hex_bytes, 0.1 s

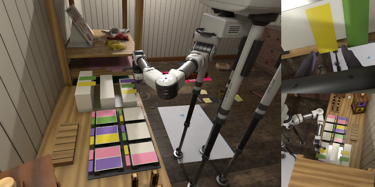R -2 584 950, -1 100 1, -20 -1 98, 62. Base. Camera 659, 2 55 83, 100 -4 0

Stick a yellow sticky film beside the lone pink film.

8037FC82D800800800703800800800
